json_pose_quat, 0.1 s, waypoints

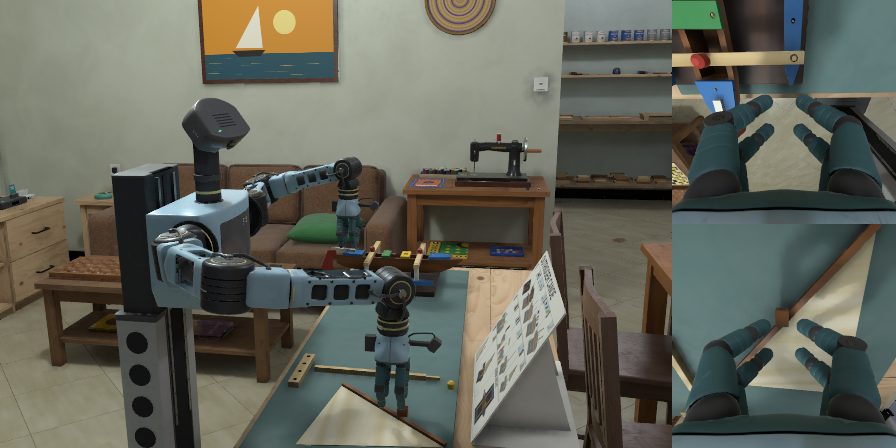R 533 -308 56, 0 0 -100, 0 -100 0, 26, tips 19 -21 131, 19 21 131, -19 21 131, -19 -21 131. L 303 453 159, 0 1 -100, -3 -100 -1, 23, tips 19 20 131, 19 -19 132, -19 -19 131, -19 19 131. Base. Camera 690 -1534 687, -20 95 -23, 98 21 -2
{"right": {"position": [0.533, -0.308, 0.056], "rotation": [0.001, -1.000, 0.001, 0.001], "gripper": 0.026, "thumb": [0.019, -0.021, 0.131], "index": [0.019, 0.021, 0.131], "middle": [-0.019, 0.021, 0.131], "ring": [-0.019, -0.021, 0.131]}, "left": {"position": [0.303, 0.453, 0.159], "rotation": [0.004, -1.000, 0.014, 0.002], "gripper": 0.023, "thumb": [0.019, 0.020, 0.131], "index": [0.019, -0.019, 0.132], "middle": [-0.019, -0.019, 0.131], "ring": [-0.019, 0.019, 0.131]}, "base": [0.000, 0.000, 0.000]}

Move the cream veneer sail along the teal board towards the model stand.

{"right": {"position": [0.533, -0.307, 0.033], "rotation": [0.001, -1.000, 0.001, -0.001], "index": [0.019, 0.020, 0.131]}, "left": {"position": [0.303, 0.454, 0.160], "rotation": [0.003, -1.000, 0.008, 0.002], "middle": [-0.019, -0.018, 0.131]}, "base": [0.000, -0.001, 0.000]}
